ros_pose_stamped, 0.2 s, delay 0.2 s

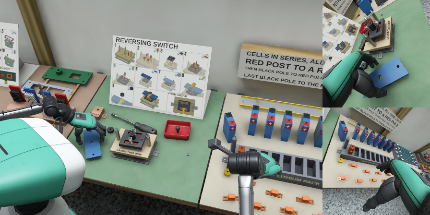R 535 -308 1069, 0 0 -100, 100 0 0, 96, tips 15 -12 123, 21 106 124, 4 106 125, -13 107 122, -28 104 102. L 406 318 887, 0 -2 -100, -84 55 -1, 69, tips 15 -4 125, 24 -88 126, 6 -89 125, -10 -40 65, -21 -39 60. Base. Camera -41 -550 1926, 50 52 -69, 68 -73 -5
right_pose: {position: {x: 0.5345, y: -0.3083, z: 1.0690}, orientation: {x: -0.707, y: -0.707, z: 0.000, w: 0.000}}
right_gripper: {position: 0.0960}
right_thumb: {thumb_x: 0.0149, thumb_y: -0.0120, thumb_z: 0.1231}
right_index: {index_x: 0.0211, index_y: 0.1056, index_z: 0.1242}
right_middle: {middle_x: 0.0039, middle_y: 0.1063, middle_z: 0.1253}
right_ring: {ring_x: -0.0125, ring_y: 0.1067, ring_z: 0.1216}
right_little: {little_x: -0.0282, little_y: 0.1044, little_z: 0.1022}
left_pose: {position: {x: 0.4055, y: 0.3177, z: 0.8870}, orientation: {x: 0.476, y: -0.879, z: 0.008, w: 0.006}}
left_gripper: {position: 0.0690}
left_thumb: {thumb_x: 0.0149, thumb_y: -0.0043, thumb_z: 0.1251}
left_index: {index_x: 0.0235, index_y: -0.0881, index_z: 0.1257}
left_middle: {middle_x: 0.0061, middle_y: -0.0885, middle_z: 0.1255}
left_ring: {ring_x: -0.0095, ring_y: -0.0399, ring_z: 0.0655}
left_little: {little_x: -0.0214, little_y: -0.0390, little_z: 0.0597}
base: {forward: 0.0000, left: 0.0000, turn_left: 0.000}

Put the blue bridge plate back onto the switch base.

right_pose: {position: {x: 0.5348, y: -0.3085, z: 1.0687}, orientation: {x: -0.707, y: -0.707, z: 0.000, w: 0.000}}
left_pose: {position: {x: 0.4060, y: 0.3179, z: 0.8720}, orientation: {x: 0.476, y: -0.879, z: 0.008, w: 0.006}}
left_gripper: {position: 0.0693}
left_thumb: {thumb_x: 0.0150, thumb_y: -0.0041, thumb_z: 0.1250}
left_index: {index_x: 0.0235, index_y: -0.0883, index_z: 0.1257}
left_ring: {ring_x: -0.0096, ring_y: -0.0401, ring_z: 0.0655}
left_little: {little_x: -0.0211, little_y: -0.0391, little_z: 0.0594}
base: {forward: 0.0000, left: 0.0001, turn_left: 0.000}
